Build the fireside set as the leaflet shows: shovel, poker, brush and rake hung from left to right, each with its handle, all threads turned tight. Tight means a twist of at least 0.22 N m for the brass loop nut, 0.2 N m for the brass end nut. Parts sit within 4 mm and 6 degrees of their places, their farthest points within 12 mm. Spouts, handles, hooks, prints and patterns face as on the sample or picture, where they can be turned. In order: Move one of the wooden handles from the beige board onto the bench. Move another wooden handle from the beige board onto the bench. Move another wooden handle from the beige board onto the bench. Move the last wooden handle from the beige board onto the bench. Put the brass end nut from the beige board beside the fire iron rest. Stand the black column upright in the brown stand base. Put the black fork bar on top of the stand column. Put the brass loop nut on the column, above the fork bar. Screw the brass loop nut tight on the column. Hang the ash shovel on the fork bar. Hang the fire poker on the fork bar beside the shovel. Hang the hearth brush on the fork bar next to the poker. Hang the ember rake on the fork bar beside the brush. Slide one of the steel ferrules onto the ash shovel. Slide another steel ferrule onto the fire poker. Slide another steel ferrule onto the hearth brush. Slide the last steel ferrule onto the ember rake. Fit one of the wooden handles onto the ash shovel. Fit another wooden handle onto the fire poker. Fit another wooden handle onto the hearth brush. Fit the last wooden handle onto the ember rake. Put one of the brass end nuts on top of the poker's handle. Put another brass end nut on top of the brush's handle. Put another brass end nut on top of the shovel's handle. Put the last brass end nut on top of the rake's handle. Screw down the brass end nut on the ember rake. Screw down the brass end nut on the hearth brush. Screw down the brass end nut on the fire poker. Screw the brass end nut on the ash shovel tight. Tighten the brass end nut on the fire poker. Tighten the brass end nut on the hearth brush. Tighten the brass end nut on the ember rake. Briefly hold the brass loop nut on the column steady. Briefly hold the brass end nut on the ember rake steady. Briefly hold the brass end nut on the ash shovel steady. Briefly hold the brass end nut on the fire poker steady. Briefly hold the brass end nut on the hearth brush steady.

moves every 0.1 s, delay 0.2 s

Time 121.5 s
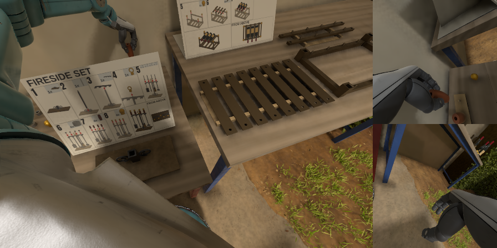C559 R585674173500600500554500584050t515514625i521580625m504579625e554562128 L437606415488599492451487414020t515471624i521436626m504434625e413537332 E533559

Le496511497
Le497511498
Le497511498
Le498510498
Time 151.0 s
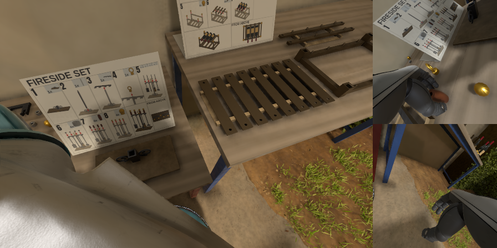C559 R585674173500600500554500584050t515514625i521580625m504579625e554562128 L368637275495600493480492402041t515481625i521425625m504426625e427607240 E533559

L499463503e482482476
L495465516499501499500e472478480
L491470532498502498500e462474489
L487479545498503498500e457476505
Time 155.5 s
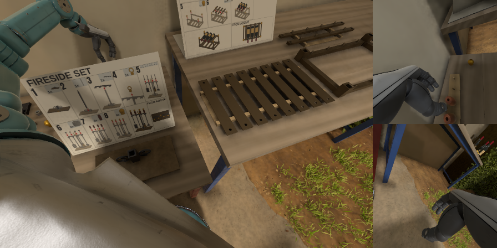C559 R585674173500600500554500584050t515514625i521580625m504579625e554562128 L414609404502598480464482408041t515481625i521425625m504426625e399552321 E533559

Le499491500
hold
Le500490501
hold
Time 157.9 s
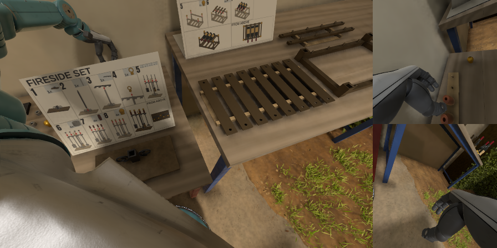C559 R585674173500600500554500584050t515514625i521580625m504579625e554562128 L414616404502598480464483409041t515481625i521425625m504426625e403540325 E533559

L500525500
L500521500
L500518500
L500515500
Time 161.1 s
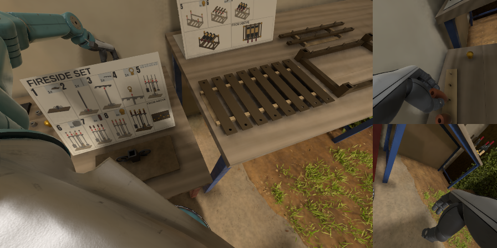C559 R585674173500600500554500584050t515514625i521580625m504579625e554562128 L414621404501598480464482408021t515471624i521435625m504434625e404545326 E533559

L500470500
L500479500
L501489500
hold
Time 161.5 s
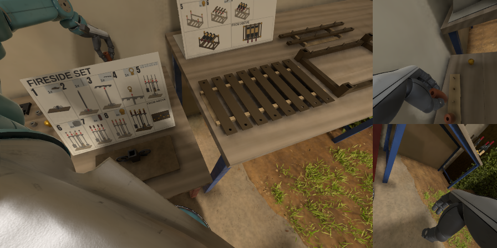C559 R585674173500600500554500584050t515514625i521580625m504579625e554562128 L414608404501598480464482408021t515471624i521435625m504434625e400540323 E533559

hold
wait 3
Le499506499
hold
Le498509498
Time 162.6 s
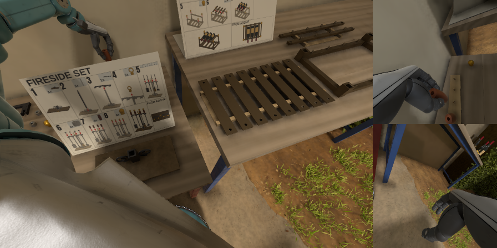C559 R585674173500600500554500584050t515514625i521580625m504579625e554561128 L414606404501598480464482408021t515471624i521435625m504434625e398542322 E533559

hold
Le500509499
hold
Li500512496m501507497e501510499
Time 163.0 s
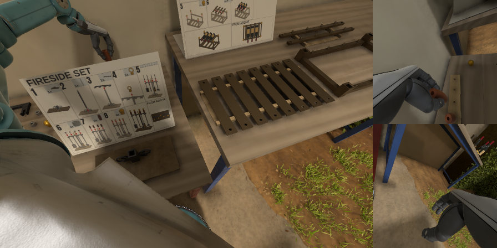C559 R585674173500600500554500584050t515514625i521580625m504579625e554561128 L414606403501598480464482408021t515471624i521435625m504434625e398545321 E533559

Le502512500
Le502512499
Le502511499
Le503513499
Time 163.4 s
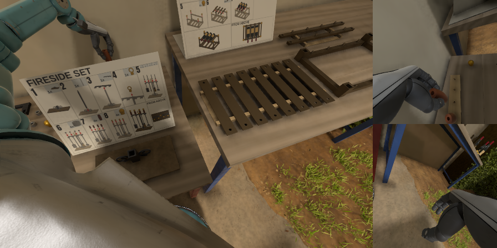C559 R585674173500600500554500584050t515514625i521580625m504579625e554562128 L414606404501598480464482409021t515471624i521436625m504434625e399549321 E533559

Le503512499
Le504512499
Le506514500
Le508516501
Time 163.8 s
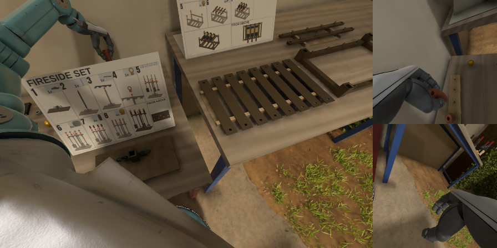C559 R585674173500600500554500584050t515514625i521580625m504579625e554562128 L414606404501598480464482408021t515471624i521436625m504434625e400554321 E533559

Le509517501
Le510516502
Le512516502
Le511512501
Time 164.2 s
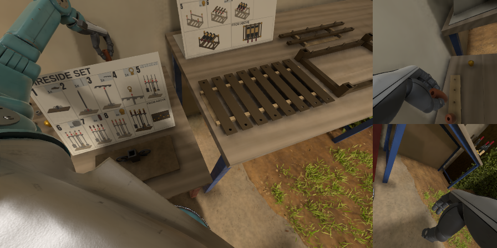C559 R585674173500600500554500584050t515514625i521580625m504579625e554562128 L414606404502598480464482408021t515471624i521436625m504434625e403561321 E533559

hold
L500500500
hold
hold
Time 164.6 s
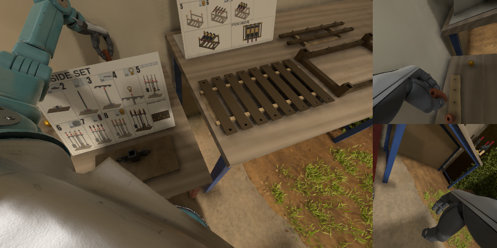C559 R585674173500600500554500584050t515514625i521580625m504579625e554562128 L414606404502598480464482408021t515471624i521436625m504434625e406566322 E533559

L499499499
L491499492
L482499484
L471498474
L464497468e472505470
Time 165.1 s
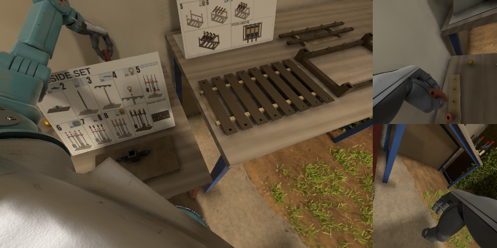C559 R585674173500600500554500584050t515514625i521580625m504579625e554562128 L413606402501598480464482408021t515471624i521436625m504434625e405566321 E533559

L460497464e476508469
L459498463
L458498461
L458498460
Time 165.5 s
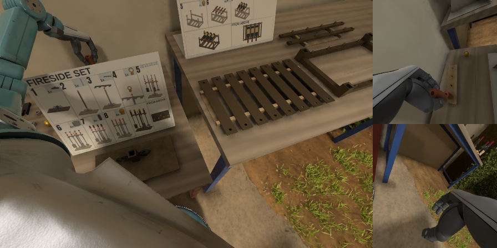C559 R585674173500600500554500584050t515514625i521580625m504579625e554562128 L399605390501598481464483408021t515471624i521436625m504434625e394568309 E533559

L459499460
L461501459
L463502458
L463503457
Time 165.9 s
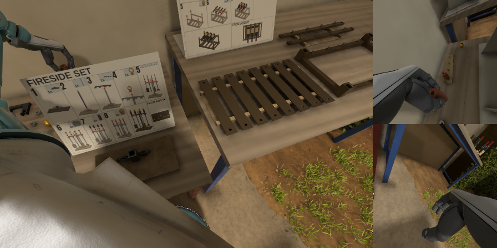C559 R585674173500600500554500584050t515514625i521580625m504579625e554562128 L381604374501598481464483408021t515471624i521436625m504434625e388572296 E533559

L465504455
L467505454
L474505451499501500500
L482507448499503500500e497507462
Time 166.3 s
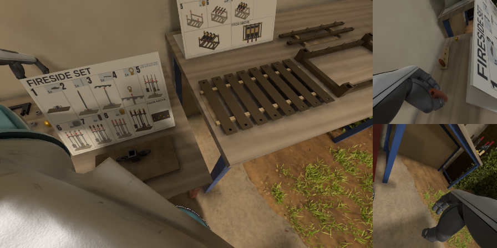C559 R585674173500600500554500584050t515514625i521580625m504579625e554562128 L366604355501598481464483408021t515471624i521436625m504434625e385576285 E533559

L495507446500504500500e496504450
L507507446500505499500e497499440
L520507449500506499500e504501439
L528507453500507499500e509501443
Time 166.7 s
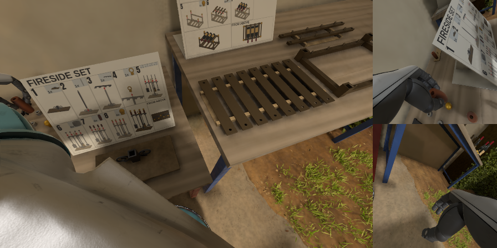C559 R585674173500600500554500584050t515514625i521580625m504579625e554562128 L358606334500598481461483410021t515471624i521436625m504434625e384579269 E533559

L534506456501508499500e516505449
L537507457501508499500e522509454
L537509458501508499500e524505455
L537511458501508498500e525498453
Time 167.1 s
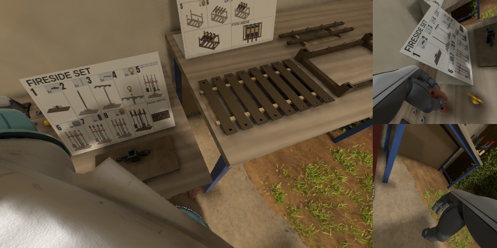C559 R585674173500600500554500584050t515514625i521580625m504579625e554562128 L368609313499598483452484414021t515471624i521436625m504434625e387579244 E533559

L536514458501508498500
L535517459501508498500
L532521462500507498500
L527524467500506499500e531494468
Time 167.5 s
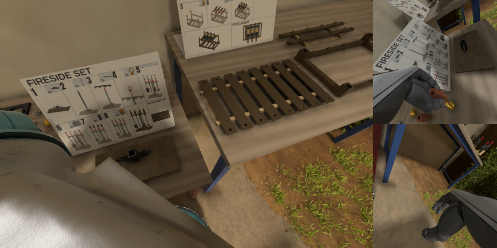C559 R585674173500600500554500584050t515514625i521580625m504579625e554562128 L383613295497599485442486420021t515471624i521436625m504434625e399580225 E533559

L518529479500504499500e516485476
L509531490500502499500e504484485
L503529496e498489494
L500523499e496493498
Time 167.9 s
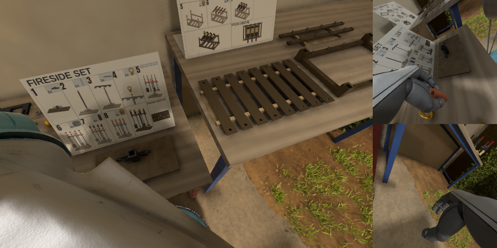C559 R585674173500600500554500584050t515514625i521580625m504579625e554562128 L395623282497599486435487425021t515471624i521436625m504434625e411578212 E533559

L499513500e497496499
Le498498500
hold
hold
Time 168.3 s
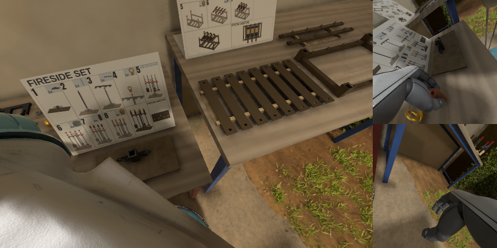C559 R585674173500600500554500584050t515514625i521580625m504579625e554562128 L395633281497599486435487425021t515471624i521436625m504434625e410575210 E533559

L501506501
L501511501500500499500e498499500
L501511501e495496501
L500508500e496496500
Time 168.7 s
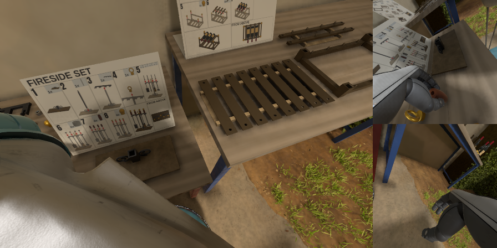C559 R585674173500600500554500584050t515514625i521580625m504579625e554562128 L395634281497599486435487425021t515471624i521436625m504434625e410575210 E533559

Le498498500
L500501500t502487496i499509498m500505498
Lt501495499i500503499m500502499
Lt500501500i500499500m500499500
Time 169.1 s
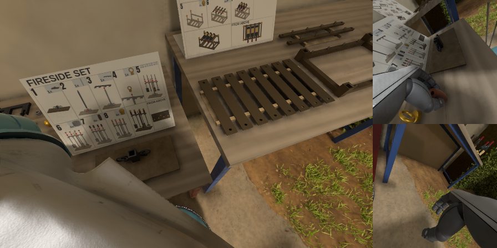C559 R585674173500600500554500584050t515514625i521580625m504579625e554561128 L396637281498599486435488425021t515471624i521436625m504434625e409573210 E533559

Li500499500m500499500
Lt500502500i500498500m500498500
Lt500502500i500498500m500498500
Lt500506500i500494500m500494500
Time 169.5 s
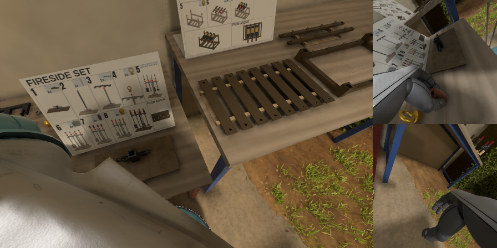C559 R585674173500600500554500584050t515514625i521580625m504579625e554561128 L395637281498599486435488425024t515473625i521434625m504433625e408573210 E533559

Lt500508500i500493500m500493500
Lt500506500i500494500m500495500
hold
hold
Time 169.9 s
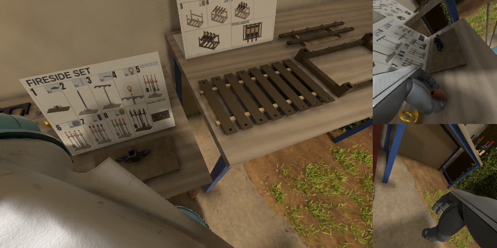C559 R585674173500600500554500584050t515514625i521580625m504579625e554561128 L395637281498599486435488425035t515478625i521429625m504427625e408573210 E533559

hold
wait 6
L500490500e494489498
L500479500e492483496
L500470500e493481494
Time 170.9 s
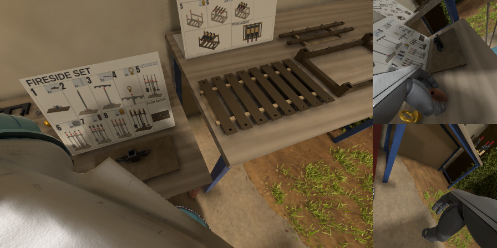C559 R585674173500600500554500584050t515514625i521580625m504579625e554561128 L396636281498599486435488425040t515481624i522426625m504425625e409573210 E533559

L498465502
L491464509500498500500e490491503
L481468518500495501500e488508514
L472477528499493503500e480511523
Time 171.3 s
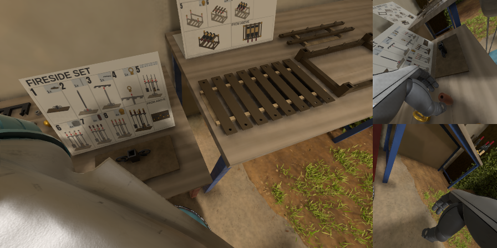C559 R585674173500600500554500584050t515514625i521580625m504579625e554561128 L395623282498599486435488425040t515481624i522426625m504425625e405566208 E533559

L466484534499492504500
L463488536499491504500e473505532
L464489536500491504500e477510536
L466489535500491504500
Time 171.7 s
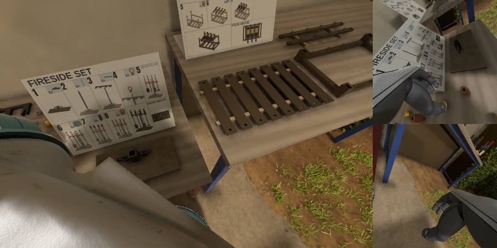C559 R585675173500600500554500584050t515514625i521580625m504579625e554562128 L382614294496599484444485419040t515481624i522425625m504425625e397568217 E533559

L468489532499492504500
L475492524499494503500
L483494517500496502500
L491497508
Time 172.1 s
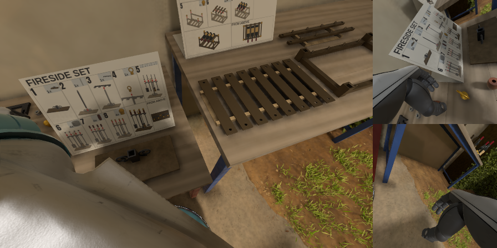C559 R585674172500600500554500584050t515514625i521580625m504579625e554561128 L368609308493598482455481413040t515481624i522425625m504425625e387568232 E533559

hold
L500500500500500501500
hold
hold
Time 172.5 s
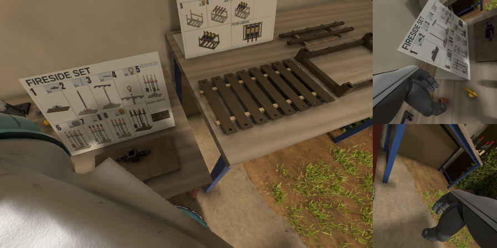C559 R585674173500600500554500584050t515514625i521580625m504579625e554561128 L365608311492598482457481412040t515481624i522425625m504425625e384567236 E533559

hold
Le505514504
Le510528510
Le512533516
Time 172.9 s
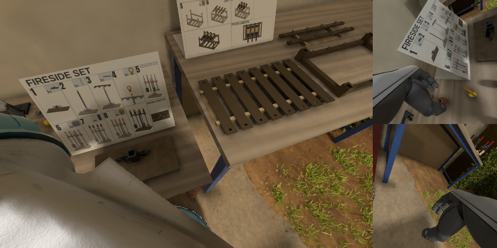C559 R585674173500600500554500584050t515514625i521580625m504579625e554561128 L365608311492598482458480412040t515481624i522426625m504425625e384567236 E533559

Le512531519
Le512528520
Le513526521
Le513524523
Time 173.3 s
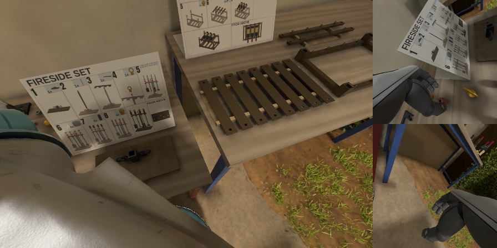C559 R585674173500600500554500584050t515514625i521580625m504579625e554562128 L365608311492598482458481412040t515481624i522425625m504425625e388579242 E533559

Le512521524
hold
hold
hold
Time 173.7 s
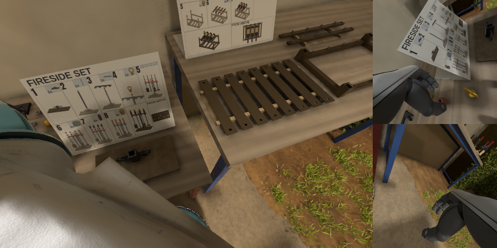C559 R585674173500600500554500584050t515514625i521580625m504579625e554562128 L365608311492598483457481412040t515481624i522425625m504425625e394590251 E533559

B500500505
B500500519
B500500537
B500500548
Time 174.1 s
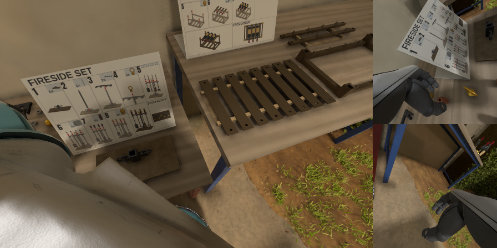C559 R585674173500600500554500584050t515514625i521580625m504579625e553562127 L365608311492598482458480412040t515481624i522425625m504425625e394590253 E533559

B500500548
B500500537
B500500519
hold
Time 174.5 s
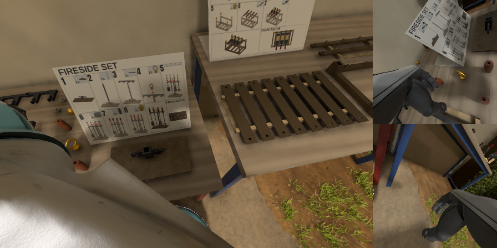C559 R585674173500600500554500584050t515514625i521580625m504579625e553562127 L365608311492598482458481412040t515481624i522425625m504425625e395590254 E533559

hold
hold
hold
hold
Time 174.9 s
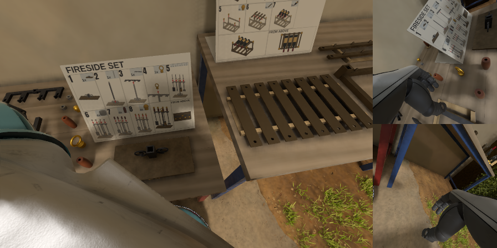C559 R585674173500600500554500584050t515514625i521580625m504579625e554562128 L365608311492598482458481412040t515481624i522425625m504425625e394590252 E533559

L502497511500500499500e494495503
L504495524501500499500e488488506
L507494537501501498500e482481511
L509494546501501498500e478475516
L510496552e482479527
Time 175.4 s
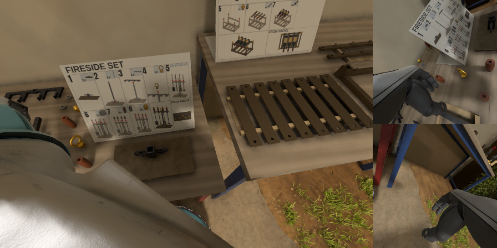C559 R585674173500600500554500584050t515514625i521580625m504579625e554562128 L366607316493598483457481412040t515481624i522425625m504425625e392588254 E533559

L511499555
L510500556
L511499555501499502500
L519498552
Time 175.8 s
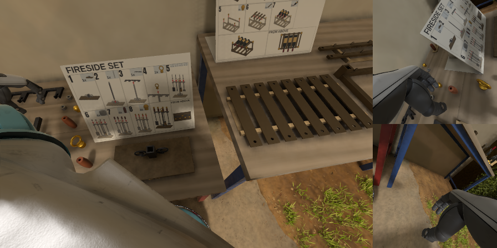C559 R585674173500600500554500584050t515514625i521580625m504579625e554562128 L370606337494598483456482412040t515481624i522425625m504425625e384580265 E533559

L528498547500499502500
L534497543
L538497540
L541497538
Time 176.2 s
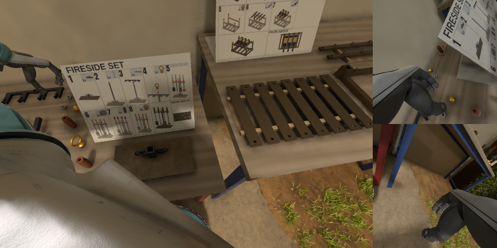C559 R585674173500600500554500584050t515514625i521580625m504579625e554562128 L378605359492598482458481412040t515481624i522425625m504425625e384575282 E533559

L542497538
L543498538
L542500537e510483532
L541501535e512483531
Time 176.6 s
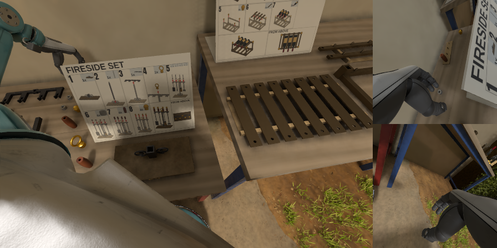C559 R585674173500600500554500584050t515514625i521580625m504579625e554562128 L394604375492598482458480411040t515481624i522425625m504425625e386569295 E533559

L539502532e514484530
L537504530e520492530
L536505529
L537506529
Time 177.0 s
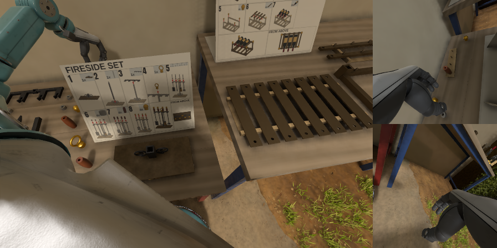C559 R585674173500600500554501584050t515514625i521580625m504579625e554561128 L411604390491598482458480411040t515481624i522425625m504425625e390561309 E533559

L539507529
L538506528
L530503522
L520502514
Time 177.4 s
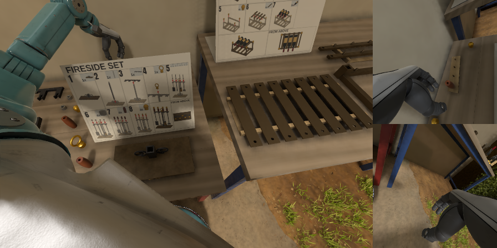C559 R585674173500600500554500584050t515514625i521580625m504579625e554562128 L427607402492598482458480411040t515481624i522425625m504425625e404564321 E533559

L509501507
hold
hold
hold
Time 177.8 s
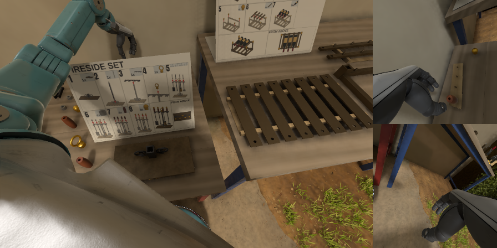C559 R585674173500600500554500584050t515514625i521580625m504579625e554562128 L436609409492598482458480411040t515481624i522425625m504425625e415565327 E533559

Le495496499
Le491489500
Le490485500
Le491484500
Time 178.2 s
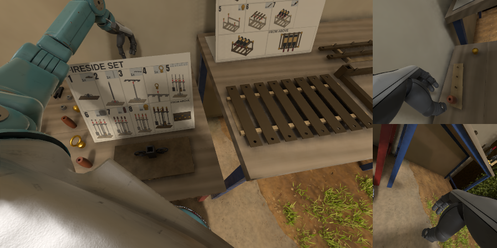C559 R585674173500600500554500584050t515514625i521580625m504579625e554561128 L436608409492598483458481411040t515481624i522425625m504425625e414564327 E533559

L500500500e492485500
Le494485501
Le495485501
Le496486501
